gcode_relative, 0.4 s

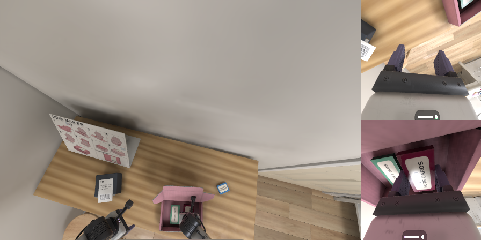R 28 -43 45, -1 -1 -100, -5 -100 1, 57. L 37 247 181, -1 -21 -98, -74 -66 15, 68. Base. Head 0 69. Camera 216 0 977, 36 0 -93, 0 -100 0

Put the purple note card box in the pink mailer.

T1 G91 G1 X0.3 Y-0.1 Z-22.3 A0.0 B0.0 C0.0 S54.1
